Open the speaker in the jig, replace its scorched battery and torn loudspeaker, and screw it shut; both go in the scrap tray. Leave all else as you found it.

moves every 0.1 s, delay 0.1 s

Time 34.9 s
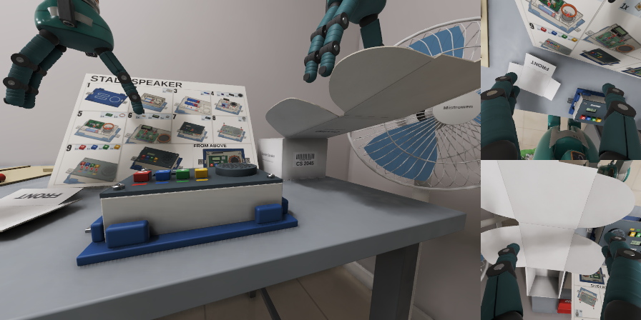C507 R541478311500600500411500454126t500425646i512574647m488574647e611436294 L434485319500600499589501546126t500575645i512426647m488426647e396439257 E473507

hold
R500498500 L500497500
R500493500e500488494 L500492500e500499501
R500485499e500476489 L500484500501500500500e500495502
R500479499501500500500e500467485 L500478499e501489501
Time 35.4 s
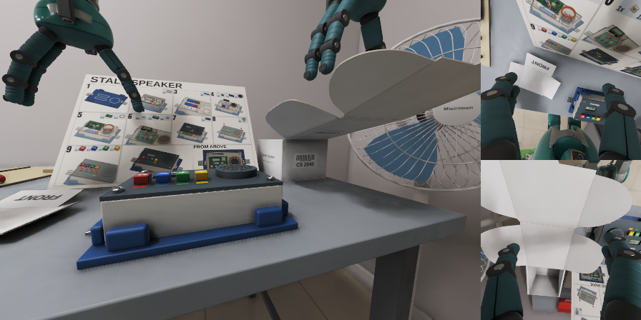C507 R541477311500600500411500454126t500425646i512574647m488574647e611436292 L434484319500600499589501546126t500575645i512426647m488426647e396440257 E473507

R500474499e499463482 L500474499e503485500
R500475500501500501500e498465484 L500475499e504484500
R500477500e499466486 L501476500500500501500e504482499
R500478500e498465486 L501478500e504479498
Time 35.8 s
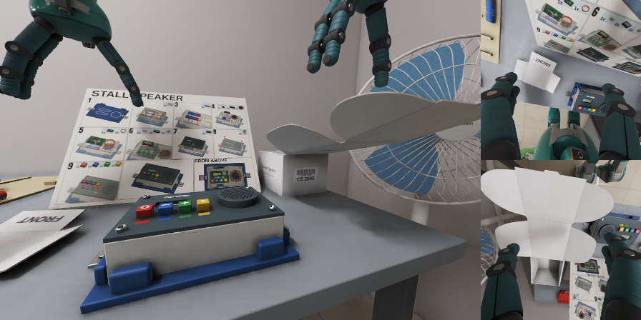C507 R541476310499600501411500454126t500425646i512574647m488574647e611430285 L434482318499600500589500546126t500575645i512426647m488426647e398443256 E473507

R500478500e497464486 L500477500501500500500e504478496
R500478499e497465486 L500478499e504479496
R500477499501500500500e496464485 L500477500e506478496
R500478499e495463484 L500478500e507478496
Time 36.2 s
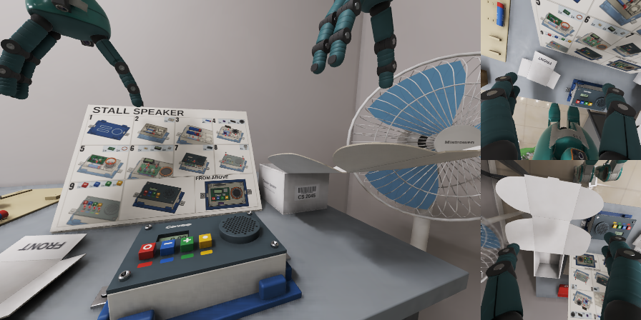C507 R542477308499600501411500454126t500425646i512574647m488574647e611425277 L435482316499600501589500546126t500575645i512426647m488426647e401444253 E473507

R500480500e495463485 L500479500e508478495
R500480500e493462484 L501480499e509478494
R500481500e491461483 L501481500e510478493
R499482500e489461482 L500482500e513480494
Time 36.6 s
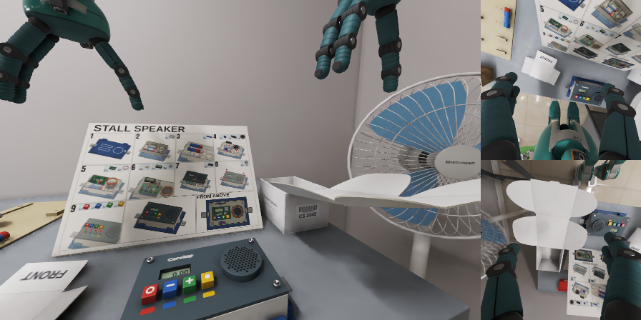C507 R543479307499600502411500454126t500425646i512574647m488574647e608421269 L436484315499600501589500546126t500575645i512426647m488426647e405446250 E473507

R499484501e485461482 L499485501e515482493
R498489502499499500500e481461484 L499492501499500500500e518485493
R498497503e481471490 L499501502e515493496
R499502503499500499500e487486496 L499506502499500499500
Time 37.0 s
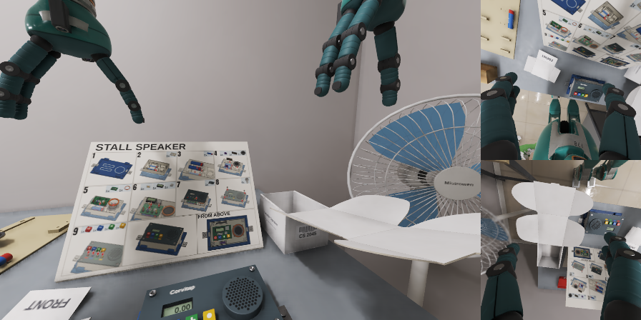C507 R543485306500600501411500453126t500425646i512574647m488574647e602416261 L436491314499600500589501546126t500575645i512426647m488426647e412451246 E473507

Re495498501 L499508502
hold
L501493500501500501500
L501496498
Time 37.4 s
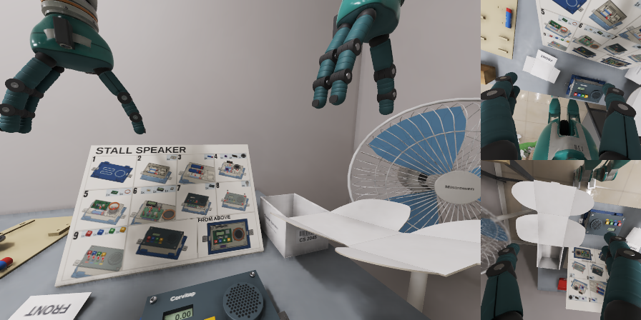C507 R543487307500600500411500454126t500425646i512574647m488574647e599413260 L436494315500600499589500546126t500575645i512426647m488426647e414452246 E473507

L500498499 E506502
E526509
E557519
E591531
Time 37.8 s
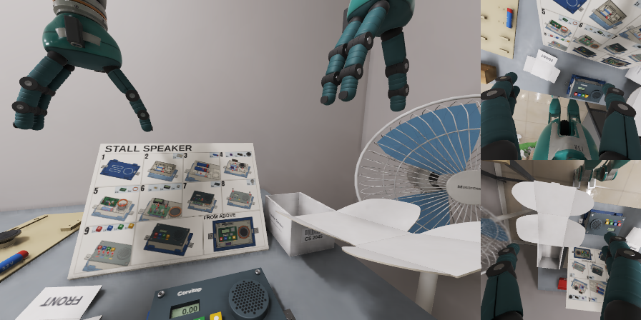C508 R547487305500600500409500459126t500425646i512574647m488574647e601413255 L441494318500600499591501541126t500575645i512426647m488426647e415452251 E476508

E620540
E638547
E644549
E636546
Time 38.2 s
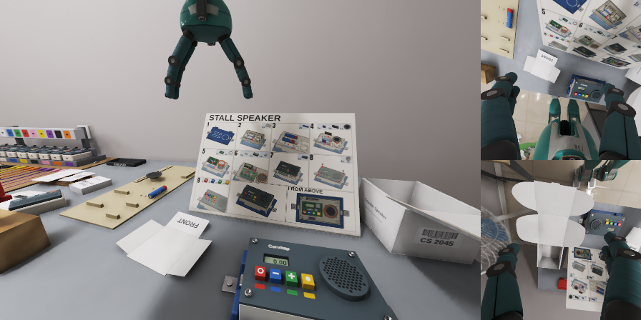C518 R579483272500600500400500508126t500425646i512574647m488574647e602409203 L492489335499600500600501492126t500575645i512426647m488426647e437447288 E505518

E616539
E585528
hold
hold
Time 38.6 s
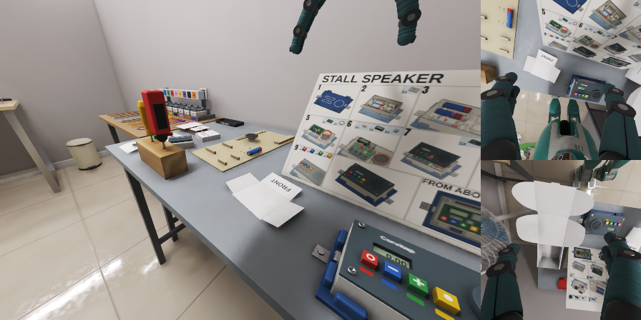C527 R591479230500600500415500553126t500425646i512574647m488574647e580405158 L544486327499600500585501447126t500575645i512426647m488426647e473444311 E532527

hold
hold
hold
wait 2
L490500504500496500500t500494500i500506500m500506500
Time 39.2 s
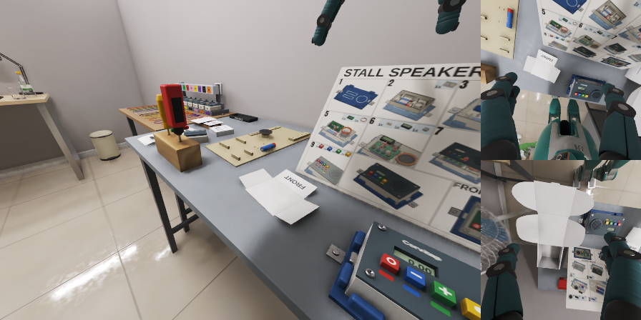C528 R592478226500600500417500556126t500425646i512574647m488574647e577405155 L548485324499600500582501443126t500575645i512426647m488426647e477443312 E535528

L479501508500491500500t500488500i500512500m500512500
L464503515500486500500t500488500i500512500m500512500
L453504519500481500500t500490500i500511500m500511500
L445504523500477500500t500493500i500511500m500511500
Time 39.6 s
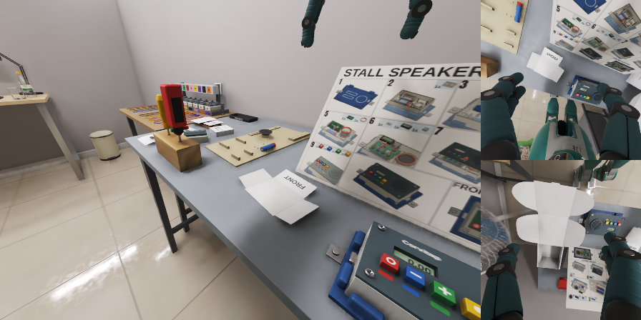C528 R592478226500600500417500556126t500425646i512574647m488574647e577405155 L540486328499600500588501453110t500564646i512437647m488437647e468443316 E535528

L441504524499476500500t500495500i500511500m500511500
L440505524499475500500t500495500i500511500m500511500
L440505524500475500500t500494500i500511500m500511500
L440505524500475500500t500492500i500511500m500511500
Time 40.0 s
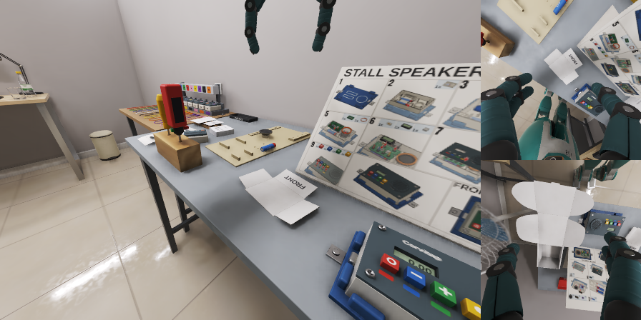C528 R592478226500600500417500556126t500425646i512574647m488574647e577405155 L515488338500600500599500487090t500557646i512450647m488450647e444445322 E535528

L439505525500475500500t500491500i500511500m500511500
L440505525500475500500t500491500i500505500m500505500
L439505525500475500500t500491500i500504500m500504500
L439505524500475500500t500492500
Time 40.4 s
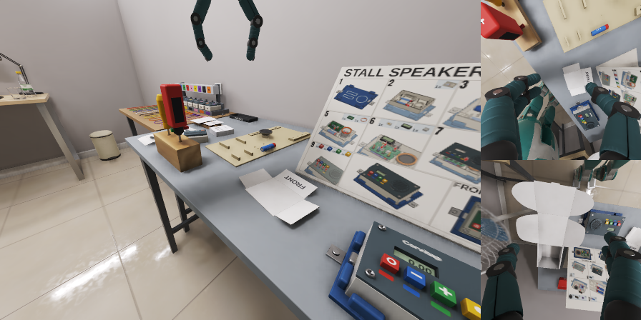C528 R592478226500600500417500556126t500425646i512574647m488574647e577405155 L489490348500600500597500524068t500547646i512462647m488462647e422446320 E535528

L440505524500475501500t500503500i500501500m500501500e463497485
L445505523500476501500t500492499i500510499m500510499
L451505520500479500500t500497500i500501500m500501500
L465508514500486500500t500495500
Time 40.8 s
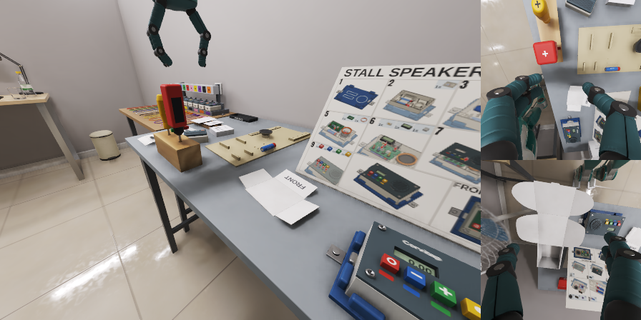C528 R592478226500600500417500556126t500425646i512574647m488574647e577405155 L464492358500600500582500558061t500542646i512465647m488465647e405446314 E535528

L481509508500493500500t500499500
L493507503500497501500
L498502501
R500500500
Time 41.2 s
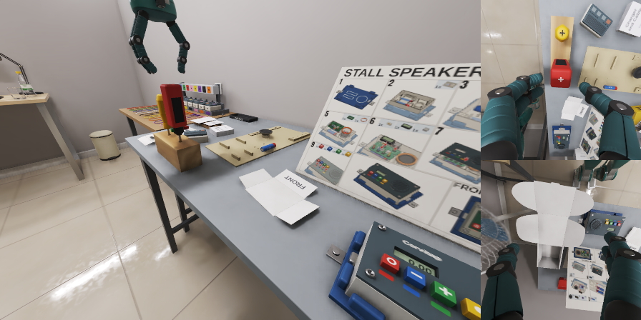C528 R592478226500600500417500557126t500425646i512574647m488574647e577405155 L453496362500600500572500569056t500537646i512464647m488464647e400447311 E535528

hold
L501502500
L501510498
L502521497500501500500
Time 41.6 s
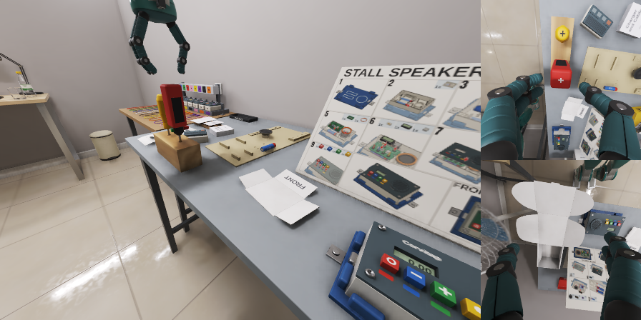C528 R591478226500600500417500557126t500425646i512574647m488574647e577405155 L454496362500600500572500569056t500537646i512464647m488464647e400447311 E535528

L501533497
L501541499
L500545500
L500543500
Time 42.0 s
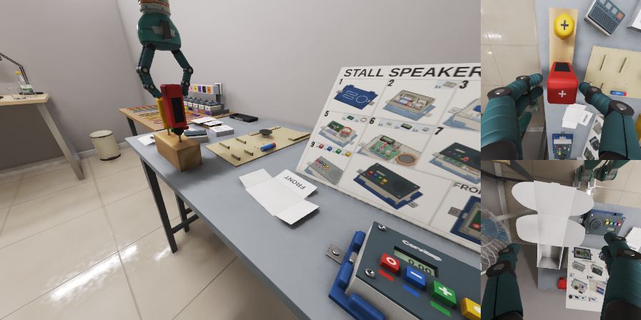C528 R591478226500600500417500557126t500425646i512574647m488574647e577405155 L454511361499600500573500568056t500537646i512464647m488464647e399450311 E535528

L500535500
L500525500
L501514500
hold
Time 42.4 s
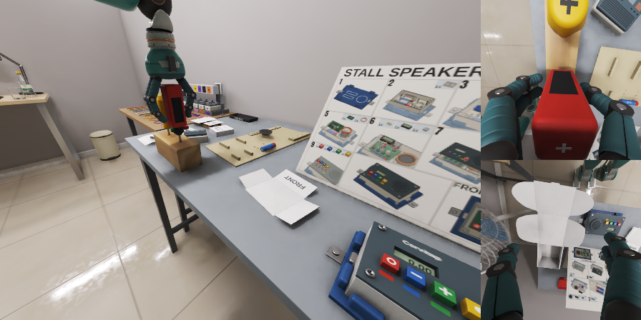C528 R591478226500600500417500556126t500425646i512574647m488574647e577405155 L454525361499600500573501568056t500537646i512464647m488464647e399454313 E535528

L500500500
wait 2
R501500499
R503500498502499501500
R506500495503497501500
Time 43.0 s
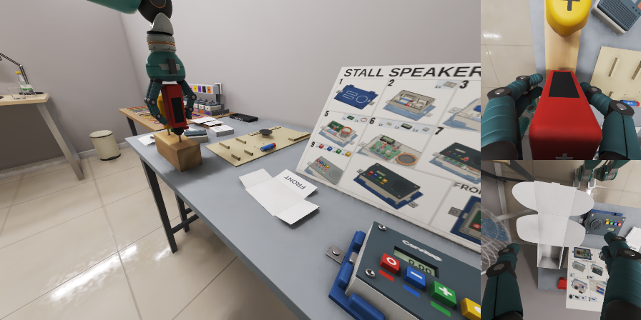C528 R592478226500600500417500556126t500425646i512574647m488574647e577405155 L454525361500600500573500568056t500537646i512464647m488464647e399455313 E535528

R509501493505495501500
R511502492506493501500
R512505492507492501500
R511508493508490501500
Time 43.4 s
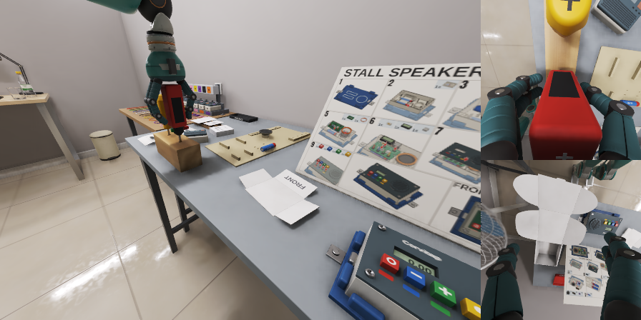C528 R596479223498600508413494549126t500425646i512574647m488574647e581410147 L454525361500600500573500568056t500537646i512464647m488464647e399455313 E535528

R509511496509487501500e524534476
R507514501510485501500e527540480
R503518506510483500500e528543486
R498519512510481500500e528544494
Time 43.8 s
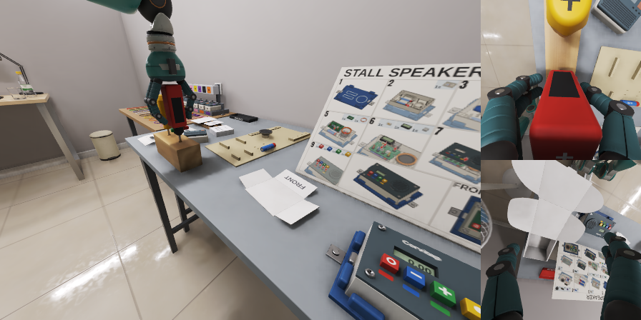C528 R599484223493597521405487529126t500425646i512574647m488574647e591424138 L454525361500600500573500568056t500537646i512464647m488464647e399455313 E535528

R493519517510479499500e528545501 Le500496499
R488519522510478499500e528544509
R484516525510477498500e526542516
R479515528509477497500e524537522
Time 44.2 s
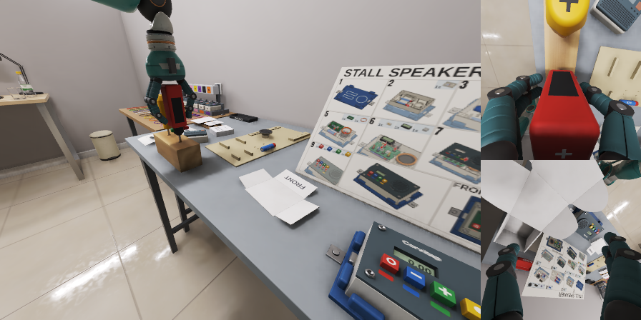C528 R594492232486593533401486495126t500425646i512574647m488574647e603443137 L454525361500600500573500568056t500537646i512464647m488464647e399454312 E535528

R477511528508478496500e520531525 Le500499500
R476508526508480496500e516525525
R478506522507482497500e512520524
R480505518506485497500e509516523
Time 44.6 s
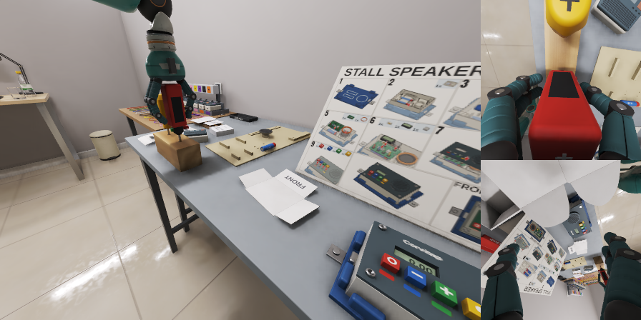C528 R584496243479590538407494463126t500425646i512574647m488574647e612457148 L454525361500600500573500568056t500537646i512464647m488464647e399453312 E535528

R484502514504489497500e507511518
R489502509503493498500e504507512
R494500505502496499500e502504505
Re500500502
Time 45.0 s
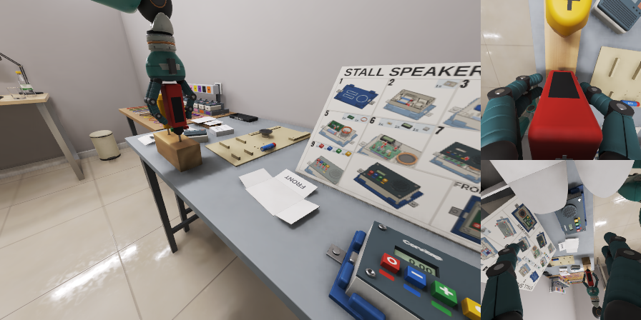C528 R578497249477589540414500449126t500425646i512574647m488574647e615462156 L454525361500600500573500568056t500537646i512464647m488464647e399454312 E535528

hold
hold
hold
Rt500507500i500495500m500495500 Lt500495500i500505500m500505500
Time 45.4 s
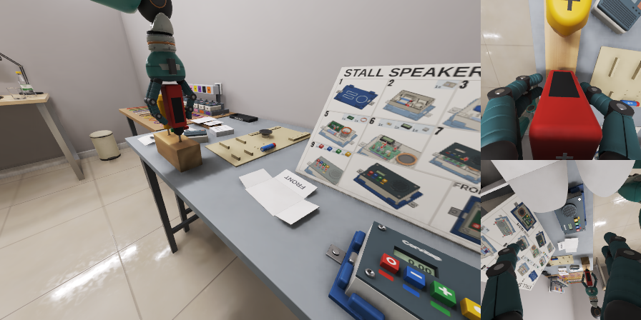C528 R578497249477589540414500449126t500425646i512574647m488574647e615462156 L454525361500600500573500568056t500537646i512464647m488464647e399454313 E535528

Rt500510500
Rt500504500i500496500m500496500 Lt500495500i500505500m500505500
Rt500502500i500496500m500496500 Lt500494500i500506500m500506500
Rt500501500i500496500m500496500 Lt500494500i500506500m500506500
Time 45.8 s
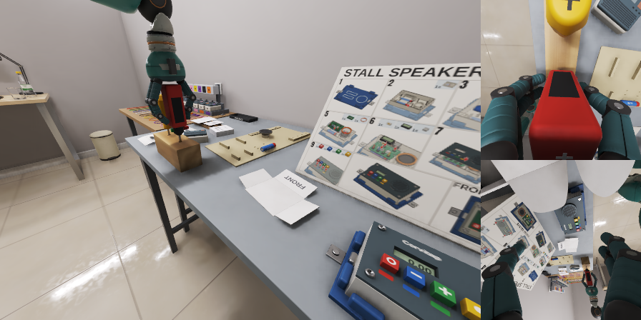C528 R578497249477588540414500449119t500432646i512568647m488568647e615462156 L454525361500600500573500568046t500532646i512469647m488469647e399454313 E535528

Ri500496500m500496500 Lt500494500i500506500m500506500
Rt500507501i500495501m500495501 Lt500497500i500501500m500501500
Rt500500499i500499499m500499499 Lt500486496i500510497m500510497
Rt500509502i500493501m500493501 Lt500472489i500521493m500521493
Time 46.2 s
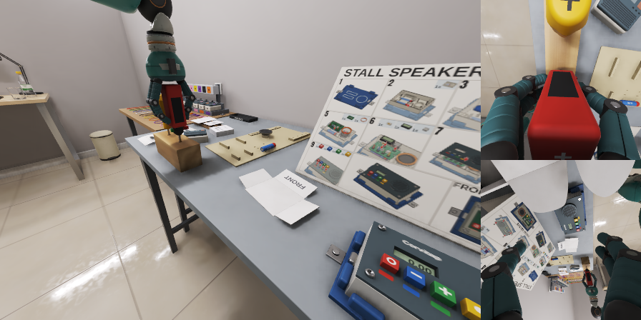C528 R578497249477589540414500449109t500437646i512563647m488563647e615462156 L454525361500600500573500568039t500529646i512472647m488472647e399454313 E535528

Rt500498499i500502499m500502499 Lt500461479i500531487m500531487
R496504503502493502500 L500495500t500463481
R489514510507479506500i500504499m500504499 L500485500t500463481i500532488m500532488
R483521516510468510500 L501470500i500532487m500532487
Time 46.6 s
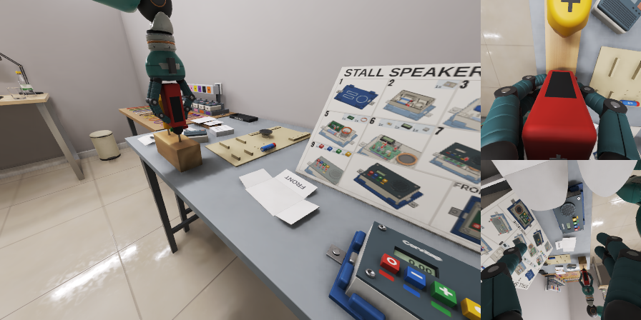C528 R576498250471587540418500442110t500436646i512563647m488563647e615463156 L454524361500600500573500568035t500526645i512473646m488473646e399454312 E535528

R480523517510464512500 L501455500
R478523516509464513500 L505450494500501500500
R476523515507464514500 L516456482500504499500
R475522513505465514500 L528470469500507500500
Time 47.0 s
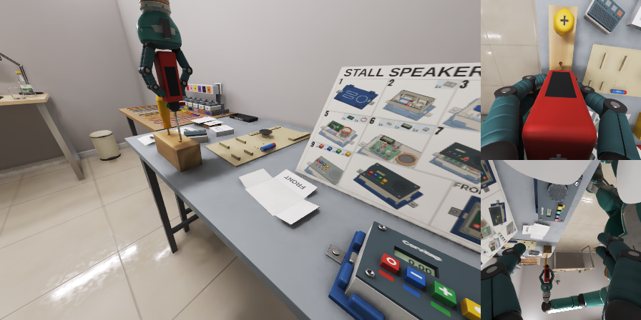C528 R566507256438574527458499409111t500435645i512564646m488564646e617481167 L455506359500600500574500568035t500526645i512473646m488473646e399449311 E535528

R475520512504467513500 L538485459500509500500
R479517509503473511500 L542496454500510500500
R484512506501480508500 L544499451500510500500
R490507503500488505500 L544500451500510500500e523497511
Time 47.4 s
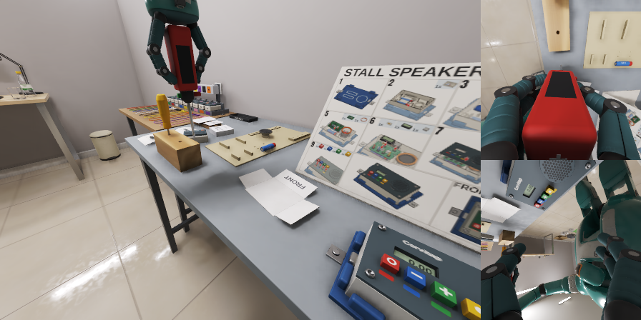C528 R556515260420560498502499400112t500435645i512564646m488564646e612496187 L472501342500600501582499557035t500526645i512473646m488473646e402447312 E535528

L544500451499511499500e529497512
L544499452499511499500e533499513
R500500500 L544498451500511499500e539497512
L544500452500510500500e544498512
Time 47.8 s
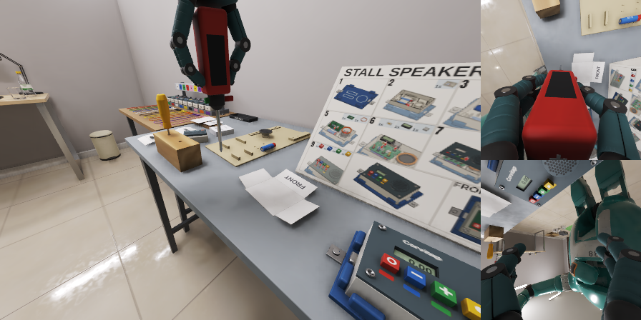C528 R554516261418557492509499400112t500435645i512564646m488564646e611499192 L491501321501600501590499543035t500526645i512473646m488473646e414446318 E535528

L544499452499510500500e549497509
R501500500 L544500452499511500500e553497506
L544499452500511499500
L543500452499510499500
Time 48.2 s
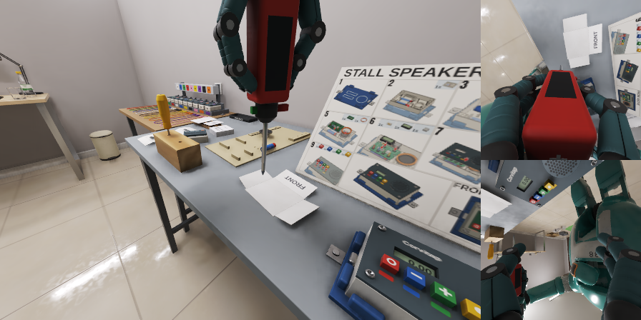C528 R554516261419557492509499400112t500435645i512564646m488564646e610499192 L510501301501600501596499528035t500526645i512473646m488473646e435445321 E535528

L544498451499510499500
L542500453500510499500
L539502457500510500500
L530507467500508500500
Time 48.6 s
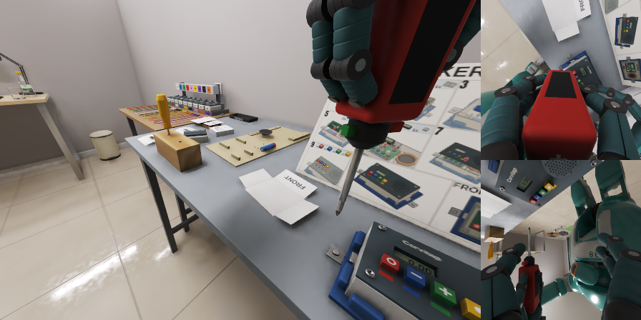C528 R554516261418557492509499400112t500435645i512564646m488564646e610499192 L528501280501600500599499514035t500526645i512473646m488473646e460445319 E535528

L516514482
L505515495
L500508500
hold
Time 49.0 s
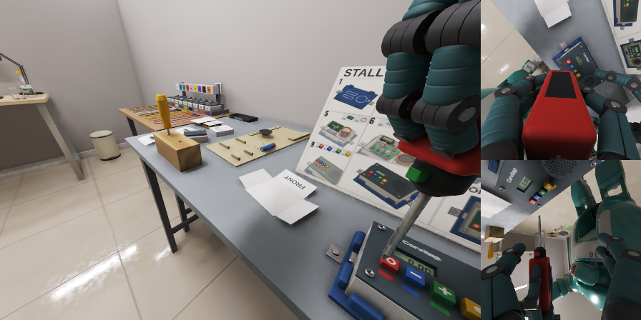C528 R554516261418557492509499400112t500435645i512564646m488564646e610499192 L534507274501600500600499509035t500526645i512473646m488473646e472447315 E535528

hold
R493499497
R486498495
R481496494
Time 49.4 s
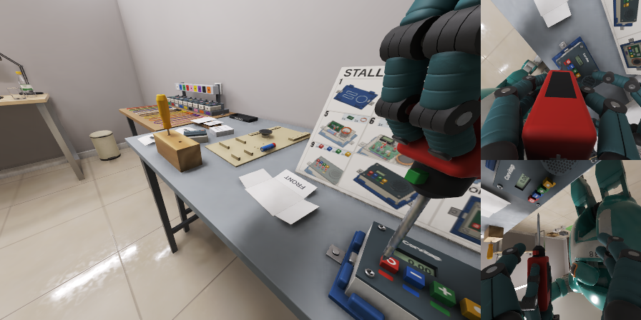C528 R552516260418557492509499400112t500435645i512564646m488564646e610499192 L534507274501600500600499509035t500526645i512473646m488473646e472447315 E535528

R480496493
R483498495
R488499497
R490500499
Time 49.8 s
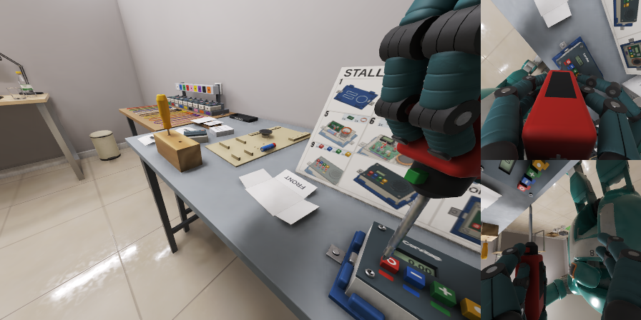C528 R545515258419558492509499400112t500435645i512564646m488564646e610500191 L534507274501600500600499509035t500526645i512473646m488473646e472447315 E535528

R490500499
hold
hold
R505500501
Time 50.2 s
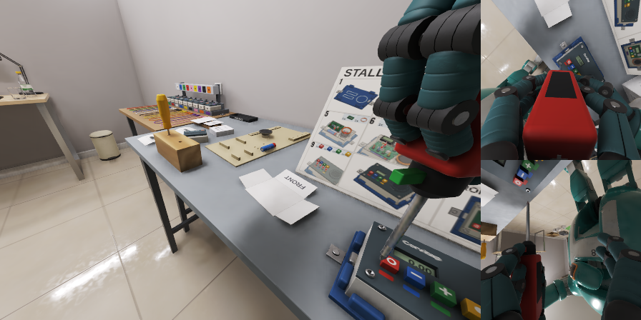C528 R542515257418557493508499400112t500435645i512564646m488564646e610500192 L534507274501600500600499509035t500526645i512473646m488473646e472447315 E535528

R511500503
R518499505
R521499505
R519499504
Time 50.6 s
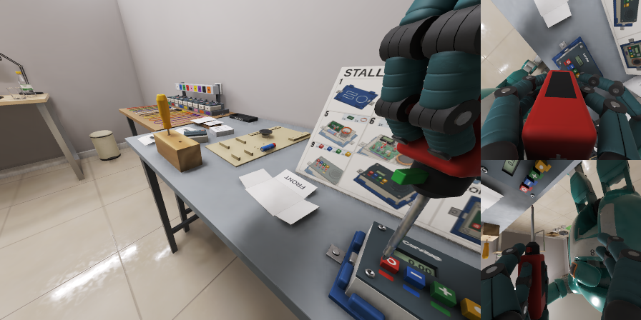C528 R548515259418557492509499400112t500435645i512564646m488564646e610500192 L534507274501600500600499509035t500526645i512473646m488473646e472447315 E535528

R514499503
R508500502
hold
hold
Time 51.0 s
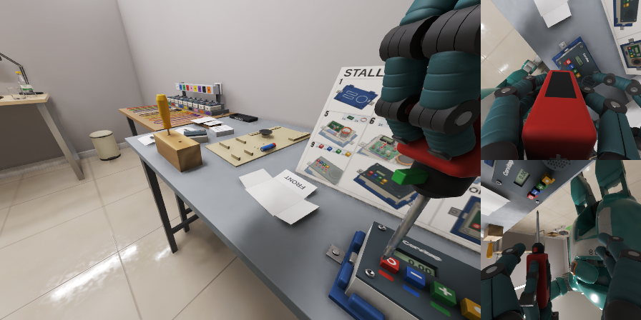C528 R553515260418557492509499400112t500435645i512564646m488564646e611498192 L534507274502600500600498509035t500526645i512473646m488473646e472447315 E535528

hold
R510500500 L500505500
R521499502501499500500 L500511500500500501500
R533500505501495498500 L500514500500500502500e504504500
R540500509501488495500e501481523 L501513501e504503499
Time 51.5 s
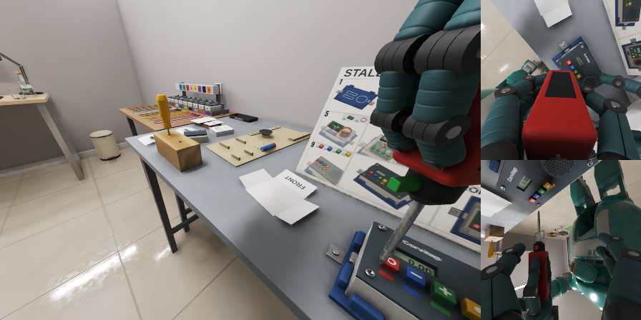C528 R557515261419557492509500400112t500435645i512564646m488564646e611497192 L534509274501600500600499509035t500526645i512473646m488473646e472449316 E535528

R539501514503478491500e498464540 L501509501501500501500
R533500517505469488500e493451551 L500506501
R531501516507465486500e487449551 L499506500
R530502514508464486500e484455543 L499507500
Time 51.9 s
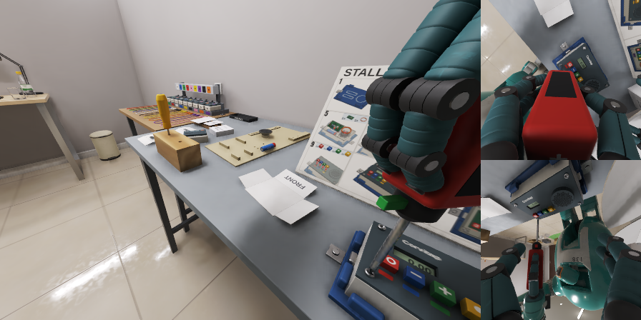C528 R574515266431567472539501408112t500435645i512564646m488564646e610484207 L535514274499600501600501509035t500526645i512473646m488473646e474450315 E535528

R531502511510464487500e485459532 L500509500
R530503508512464488500e489463519 L500510500
R530501504514464490500e495463505
R530501501515464492500e500461495
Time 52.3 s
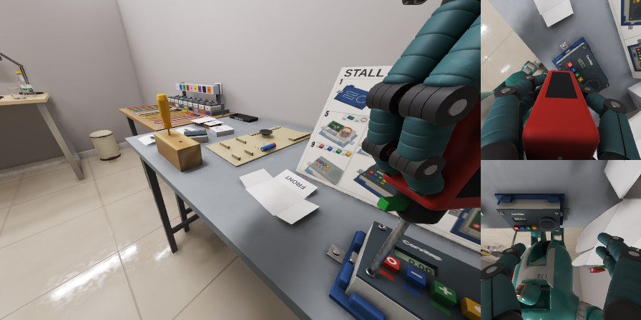C528 R588517270465582454580500440112t500435645i512564646m488564646e604467221 L535514274500600501600500509035t500526645i512474646m488474646e474450315 E535528

R530502496515465494500e507465484
R530502491515464496500e513475473 Li500531488m500531488
R530503487515464498500
R530502484516464500500 L499509500
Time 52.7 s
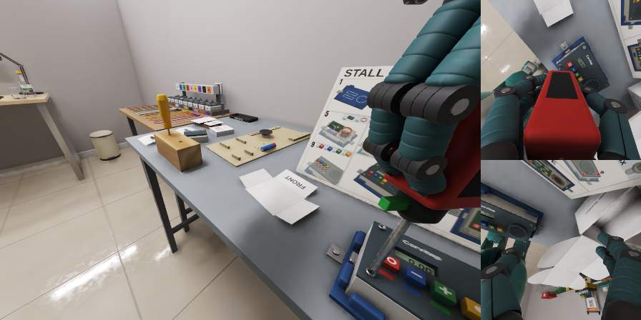C528 R601518268496593463599500489112t500435645i512564646m488564646e606453216 L535514274500600501600500509035t500526645i512474646m488474646e474450316 E535528

R530502481516464503500
R530501479515465504500
R528502478513468505500
R525502479511470506500
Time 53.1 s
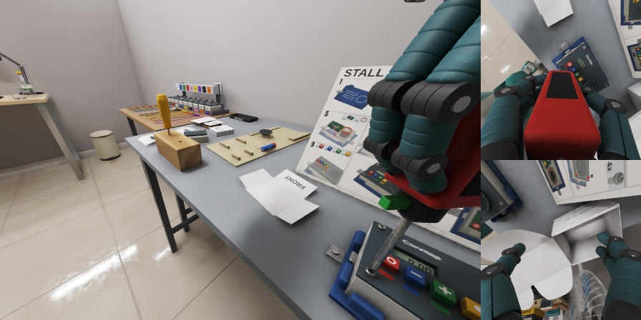C528 R614520261506599486591500541112t500435645i512564646m488564646e614451195 L535514274500600501600500509035t500526645i512474646m488474646e474450316 E535528

R519501484508477506500 L498509501
R513501490505485504500
R507500496503492502500
hold
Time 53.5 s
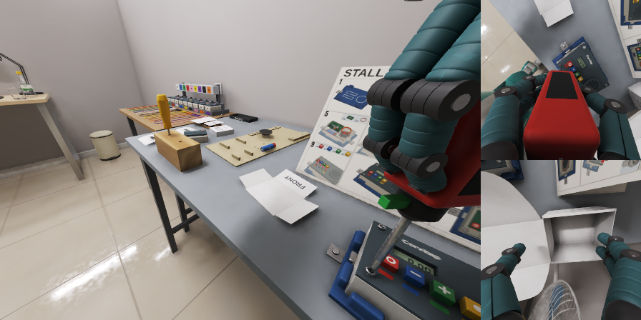C528 R622520254501600500572500570112t500435645i512564646m488564646e616452180 L535513274500600501600500509035t500526645i512474646m488474646e474450316 E535528

hold
hold
hold
R501500501 L499510501
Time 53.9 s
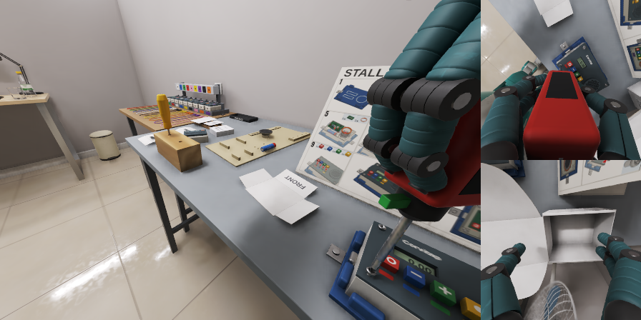C528 R622520254500600500570500571112t500435645i512564646m488564646e616453179 L535513274500600501600500509035t500526645i512474646m488474646e474450316 E535528

R501500502
hold
R501500501
hold
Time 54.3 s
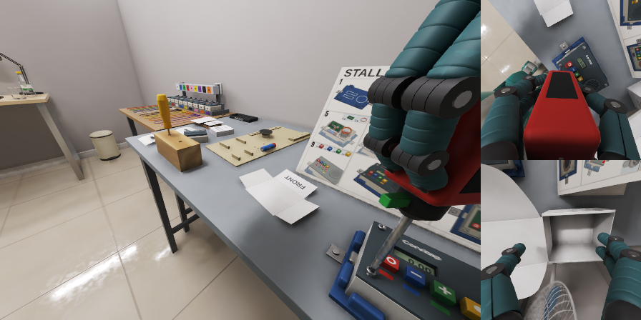C528 R622520254500600500570500571112t500435645i512564646m488564646e616453180 L535513274500600501600500509035t500526645i512474646m488474646e474450316 E535528

hold
hold
hold
hold
